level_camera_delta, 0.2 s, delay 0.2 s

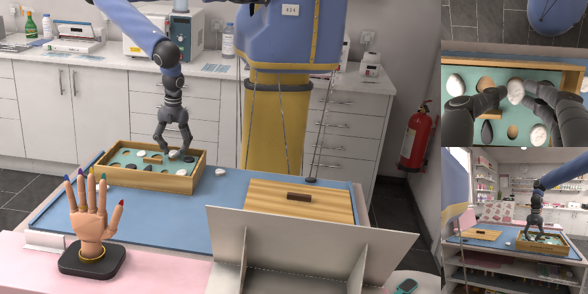R -140 701 1487, 0 100 0, 98 0 -18, 24, tips 0 -23 176, 15 24 178, -15 23 178. Base. Camera 1629, 2 42 91, 100 -5 0

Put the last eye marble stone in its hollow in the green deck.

R500511500500500500485t500521491i500479493m500483494 B500500500
